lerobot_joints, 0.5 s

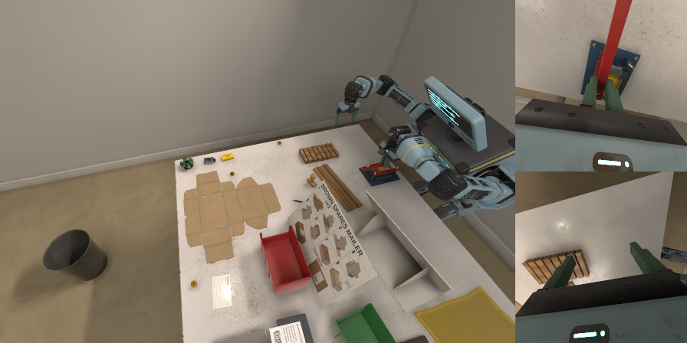R joints 151 66 -98 97 -78 104 -64, 501 -414 158, 0 0 -100, -99 -11 0, 100. L joints 145 7 -90 97 110 -90 99, 427 -46 133, -1 0 -100, 15 -99 0, 15. Torso joints 264. Base. Camera 1188 733 1107, -7 -65 -75, -99 15 -3
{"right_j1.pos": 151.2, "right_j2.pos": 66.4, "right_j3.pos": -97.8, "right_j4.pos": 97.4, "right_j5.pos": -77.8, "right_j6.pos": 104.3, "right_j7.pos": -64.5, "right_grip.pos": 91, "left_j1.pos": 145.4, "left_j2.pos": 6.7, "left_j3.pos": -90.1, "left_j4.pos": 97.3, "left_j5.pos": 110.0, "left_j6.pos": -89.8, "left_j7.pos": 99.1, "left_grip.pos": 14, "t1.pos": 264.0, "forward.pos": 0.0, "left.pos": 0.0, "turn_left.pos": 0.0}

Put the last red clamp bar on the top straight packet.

{"right_j1.pos": 151.3, "right_j2.pos": 66.4, "right_j3.pos": -97.7, "right_j4.pos": 97.4, "right_j5.pos": -77.7, "right_j6.pos": 104.4, "right_j7.pos": -64.5, "right_grip.pos": 91, "left_j1.pos": 146.5, "left_j2.pos": -5.1, "left_j3.pos": -89.6, "left_j4.pos": 99.4, "left_j5.pos": 110.1, "left_j6.pos": -85.1, "left_j7.pos": 109.8, "left_grip.pos": 0, "t1.pos": 263.0, "forward.pos": 0.0, "left.pos": 0.0, "turn_left.pos": 0.0}
